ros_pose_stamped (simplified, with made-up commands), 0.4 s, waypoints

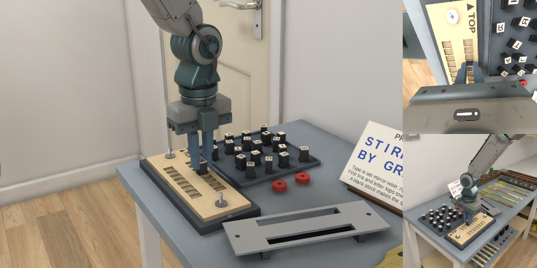R 535 22 49, -1 1 -100, 99 12 -1, 14. Base. Camera 283 -721 440, 30 87 -39, 94 -34 -5
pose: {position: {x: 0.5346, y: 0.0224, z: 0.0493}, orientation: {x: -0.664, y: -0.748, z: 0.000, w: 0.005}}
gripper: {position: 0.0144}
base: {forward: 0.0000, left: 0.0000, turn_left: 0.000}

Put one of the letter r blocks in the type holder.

pose: {position: {x: 0.5350, y: 0.0217, z: 0.0473}, orientation: {x: -0.664, y: -0.748, z: 0.000, w: 0.004}}
gripper: {position: 0.0244}
